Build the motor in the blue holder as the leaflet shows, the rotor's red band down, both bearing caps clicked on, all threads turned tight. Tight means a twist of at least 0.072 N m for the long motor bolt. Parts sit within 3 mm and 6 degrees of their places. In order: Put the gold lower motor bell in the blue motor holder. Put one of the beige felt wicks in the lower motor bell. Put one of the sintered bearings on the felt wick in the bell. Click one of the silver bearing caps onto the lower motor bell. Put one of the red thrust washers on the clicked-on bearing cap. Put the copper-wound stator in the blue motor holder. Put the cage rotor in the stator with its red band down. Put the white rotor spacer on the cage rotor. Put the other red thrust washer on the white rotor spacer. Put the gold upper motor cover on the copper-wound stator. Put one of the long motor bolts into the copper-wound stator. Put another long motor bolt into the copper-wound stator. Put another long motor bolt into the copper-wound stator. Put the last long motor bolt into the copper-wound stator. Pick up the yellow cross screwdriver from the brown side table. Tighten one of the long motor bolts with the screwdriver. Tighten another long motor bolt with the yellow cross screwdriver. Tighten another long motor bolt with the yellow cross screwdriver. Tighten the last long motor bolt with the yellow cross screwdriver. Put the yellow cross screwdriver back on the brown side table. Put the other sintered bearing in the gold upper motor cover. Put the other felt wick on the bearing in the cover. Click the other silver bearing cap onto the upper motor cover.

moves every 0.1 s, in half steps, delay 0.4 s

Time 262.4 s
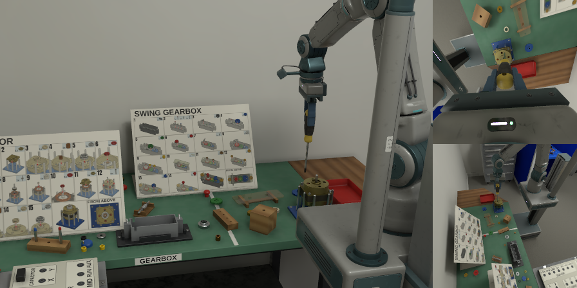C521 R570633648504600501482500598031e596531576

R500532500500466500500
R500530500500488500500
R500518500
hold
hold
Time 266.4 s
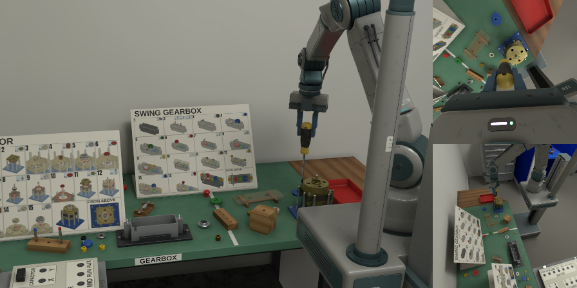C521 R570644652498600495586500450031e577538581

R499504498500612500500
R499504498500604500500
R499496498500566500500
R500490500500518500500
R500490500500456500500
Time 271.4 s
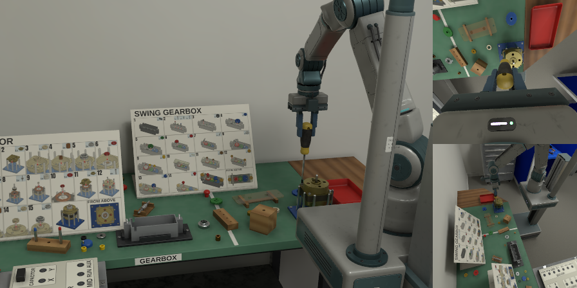C521 R570644652501600495599500510031e581537582

R499504498500620500500
R499506498499620498500
R499506498500620500500
R501504497500612500500e457518480
R499498498500572500500
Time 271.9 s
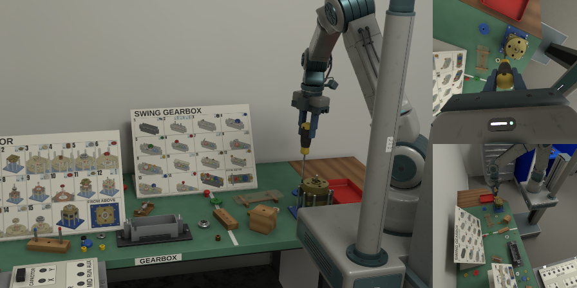C521 R570644652495600497555500417031e574539579

R497490499500520500500
R498490501498458501500
R501494502498410501500
R502498503501388502500
R499498503501384502500
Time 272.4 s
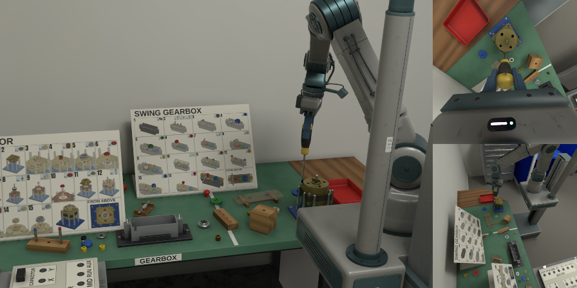C521 R570644651495600502464500407031e566542574

R498498501501384502500
R498500501500384500500e519496516
R498500501500382500500
R498500501498382501500
R500498500498384501500
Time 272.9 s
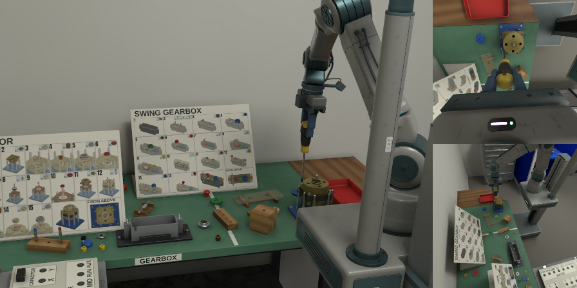C521 R570643652495600497548500412031e576538579

R500498500501384502500
R499498498501384502500e515496502
R499500498500384500500
R497500499500382500500
R499500498500382500500
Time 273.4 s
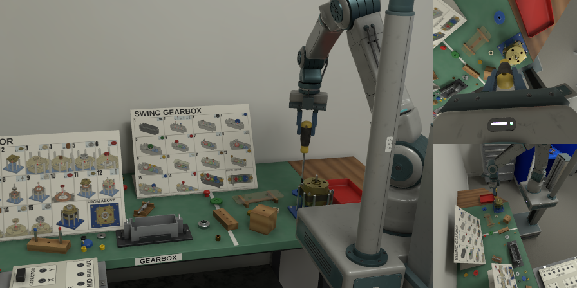C521 R570643652500600494600499490031e580537582

R501498497498384501500
R501498497499384503500
R501500497501384502500
R501500497501382502500
R499498498500382500500e516494495
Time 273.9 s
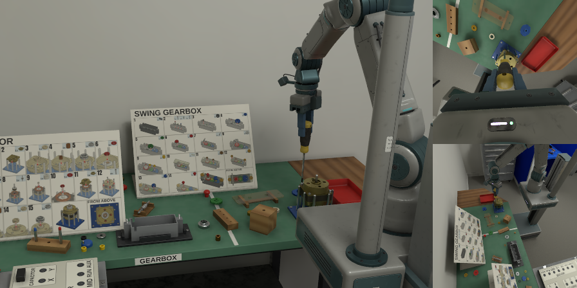C521 R569643651506600498545499589031e586535582

R502500499500384500500
R502500499500384500500
R503500501501390502500
R502506499500430500500
R502512499
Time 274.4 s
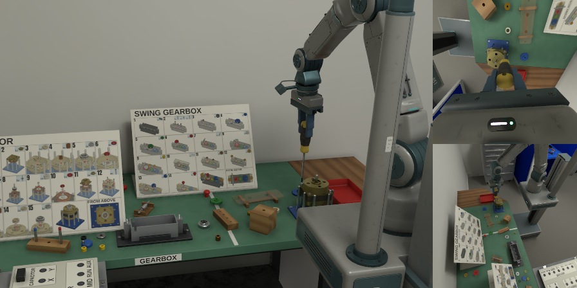C521 R569643651504600504442500582031e592533581

R500510500500496500500
hold
R500504500
hold
R500504500500508500500
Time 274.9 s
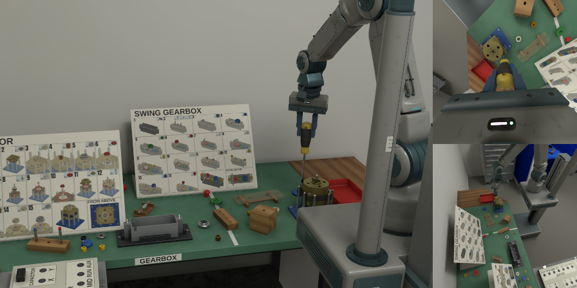C521 R569645651501600506405500532031e595533582

R498504501500550500500
R498504501499594498500
R498504501499614498500e469508503
R498504501500618500500
R500504500500620500500
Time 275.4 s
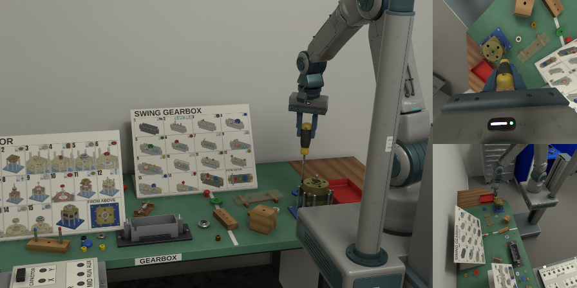C521 R569645651501600506406499533031e595533582

R498504501499620498500
R499504503499620498500
R500504500500620500500
R502504499500620500500e471510502
R500504500500620500500
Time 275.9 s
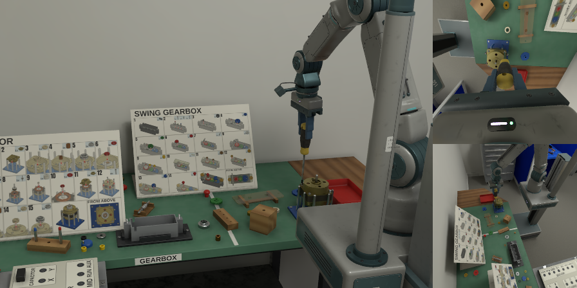C521 R569645651505600502474499597031e589535582

R500504500499620498500
R500504500499620498500
R503504501500620500500
R502504499500620500500e474510495
R502504499500620500500
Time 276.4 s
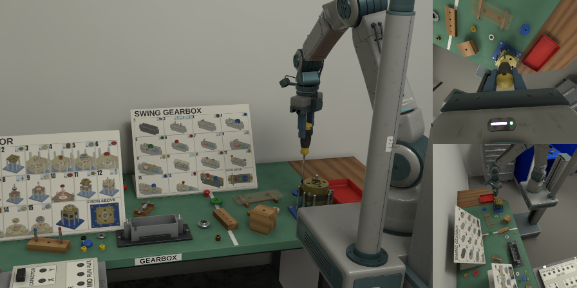C521 R569645652504600496574500568031e582537583

R499504498499620498500
R500506500499620498500
R502506499500620500500
R501506497500620500500e465510482
R499506498500620500500
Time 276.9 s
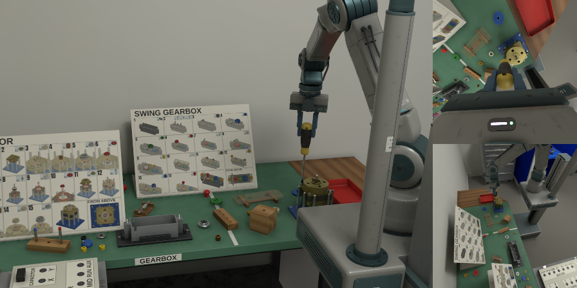C521 R570645652498600495590500456031e576539581

R499506498499620498500
R499504498499612498500
R499498498500572500500
R499492498500522500500
R500490500500458500500e514492503
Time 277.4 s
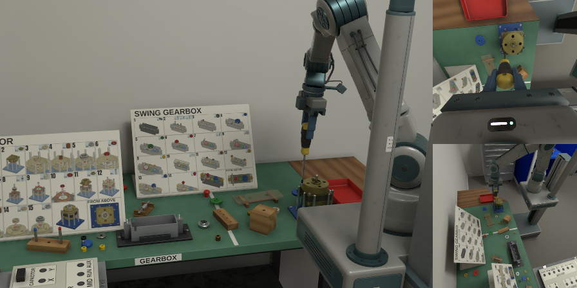C521 R570645651494600500502500400031e567541576

R501494502500408500500e533486515
R499498503499388503500
R499498503499384503500
R499498503501384502500
R498498501500384500500e523494514
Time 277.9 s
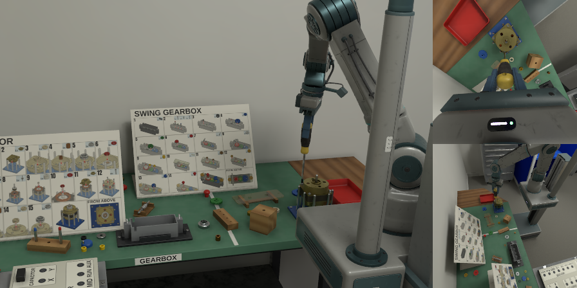C521 R570643651494600501474500403031e566542574

R498498501500384500500
R498500501498382501500
R500500500499382503500
R499500498501384502500
R499498498501384502500e514496501
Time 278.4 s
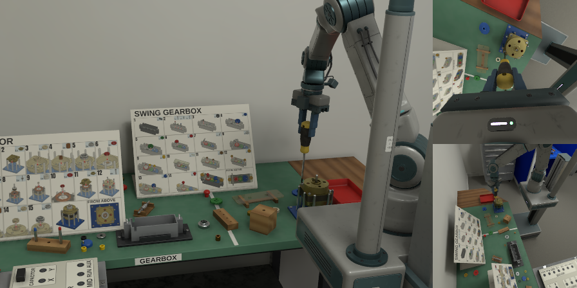C521 R570643652497600495579500439031e576538580

R497498499500384500500
R497500499500384500500
R499500498500382500500
R501500497500382500500
R499498498501384502500
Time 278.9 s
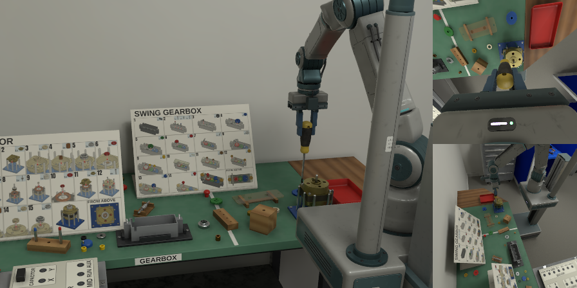C521 R569643652502600495595500531031e581537582

R501498497499384503500
R502500499498384501500
R502500499500382500500
R501500497500382500500e517492494
R502498496501384502500
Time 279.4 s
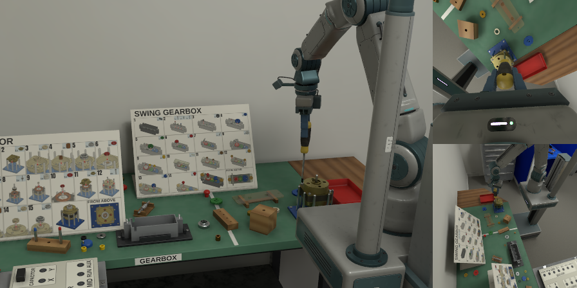C521 R569643651506600500506499600031e588535582

R500500500501392502500
R503508501500432500500
R500514500500474500500
hold
R500504500
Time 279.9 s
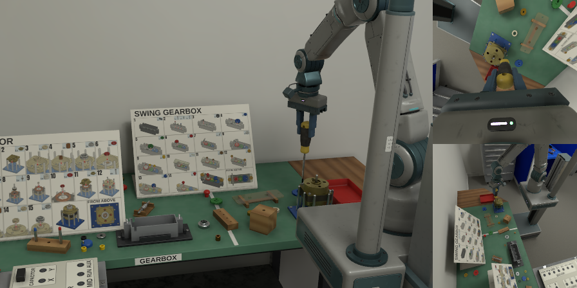C521 R569643651503600505420500560031e593533581

hold
hold
R500504500500550500500
R498504501499598498500
R498504501499618498500
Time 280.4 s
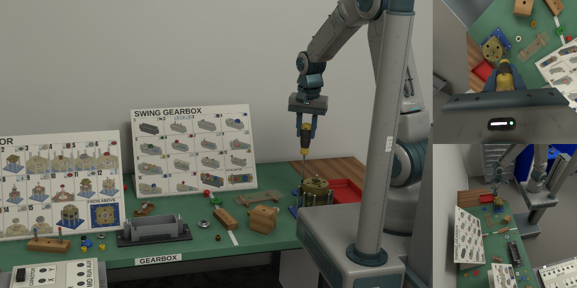C521 R569645651502600506406499533031e594533582

R498504501499620498500e468510501
R500504500500620500500
R500504500500620500500
R500504500499620498500
R501504502499620498500
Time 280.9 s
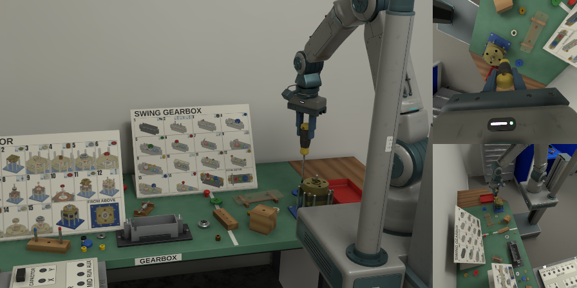C521 R569645651505600504437500578031e591534582

R501504502499620498500e469510503
R500504500500620500500
R500504500499620498500
R500504500499620498500
R502504499500620500500e473508498
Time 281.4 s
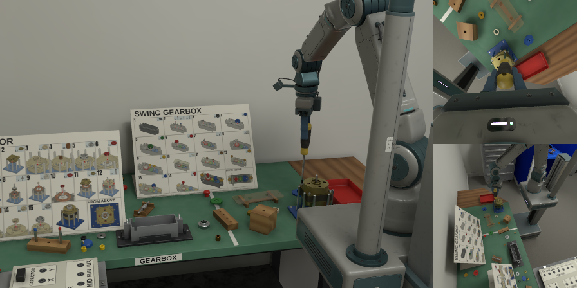C521 R569645652506600498540500592031e584536583

R502504499500620500500
R502504499499620498500
R500506500499620498500
R501506497500620500500e470510486
R501506497500620500500
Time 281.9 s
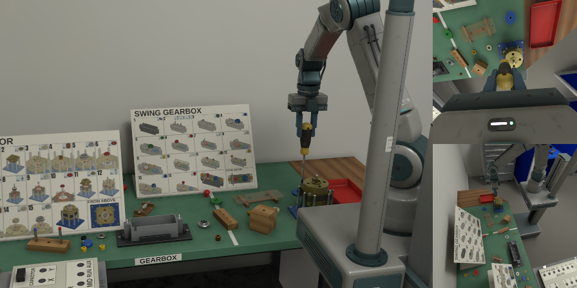C521 R570645652500600494600500507031e578538582

R499506498499620498500
R499506498499620498500
R499506498499620498500e453520477
R499504498500612500500
R499498498500572500500
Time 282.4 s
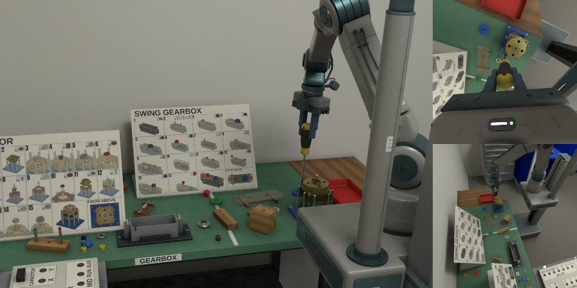C521 R570645652495600497552500415031e571540579

R499492498500522500500
R500490500500458500500
R499494503500410500500
R500498504498388501500e539484521
R499498503499384503500
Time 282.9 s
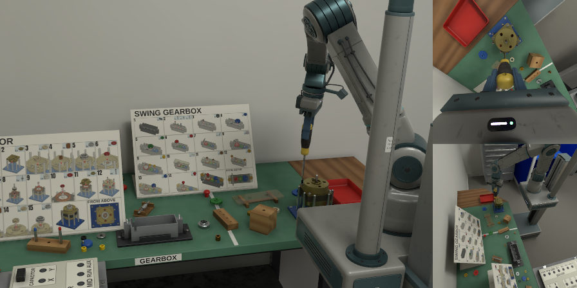C521 R570645651494600502460500408031e562543573

R498498501499382503500
R500498500501382502500
R500500500500384500500e520494513
R498498501500384500500
R497500499500384500500
